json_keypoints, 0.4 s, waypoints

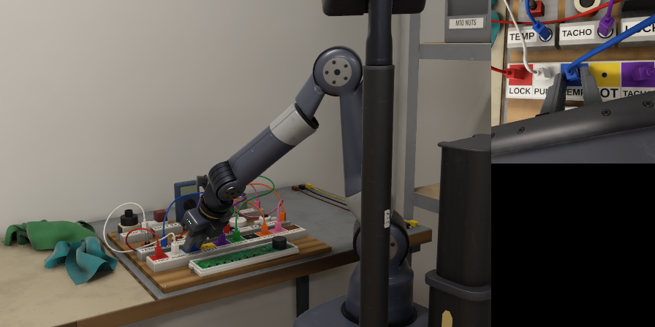R 433 245 53, 58 8 -81, 14 -99 0, 23. Base. Camera -724 911 547, 79 -57 -22, -59 -81 -3
{"arm": {"points": [363.0, 235.0, 149.8, 430.1, 266.2, 52.9, 436.2, 223.8, 53.0]}, "base": [0.0, 0.0, 0.000]}

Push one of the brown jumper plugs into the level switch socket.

{"arm": {"points": [340.7, 226.1, 248.7, 412.1, 261.1, 156.2, 412.7, 218.6, 150.6]}, "base": [0.0, -0.1, 0.000]}
